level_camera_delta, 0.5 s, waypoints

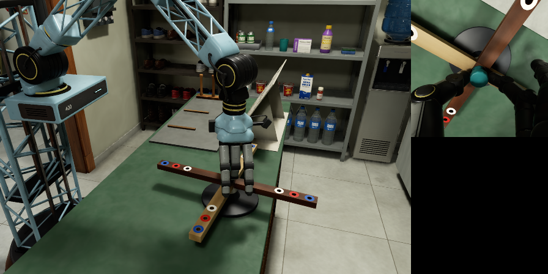R 71 464 728, 0 100 1, 9 1 -100, 28, tips 0 -27 176, 30 95 176, 0 24 178, -30 99 175. Base. Camera 574, 0 45 89, 100 0 0

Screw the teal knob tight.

R498501499499610502485t500510497i500500500m500486495r500500500 B500500500
